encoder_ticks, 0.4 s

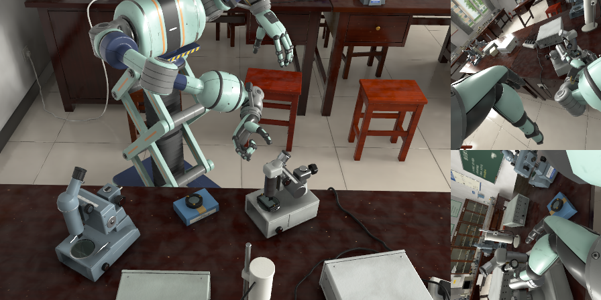R joints 97 11 -118 86 -143 109 54, 684 -155 181, 97 -25 0, -23 -88 -42, 40, tips 15 9 124, 15 84 125, 7 44 74, -10 40 66. L joints 135 30 -108 109 92 -75 78, 515 69 329, 0 0 -100, -100 0 0, 96, tips 15 12 123, 21 -106 124, 4 -106 125, -13 -107 122. Torso joints 330. Camera 1317 -900 975, -55 54 -63, 69 72 1
3155,2176,711,3023,416,3284,2666,40,15,9,124,15,84,125,7,44,74,-10,40,66,3587,2386,823,3283,3093,1196,2931,96,15,12,123,21,-106,124,4,-106,125,-13,-107,122,330

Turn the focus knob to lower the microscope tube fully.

3160,2179,718,3060,427,3316,2681,42,15,8,124,15,85,125,7,44,74,-10,40,66,3587,2386,823,3285,3092,1197,2931,96,15,12,123,21,-106,124,4,-106,125,-13,-107,122,330
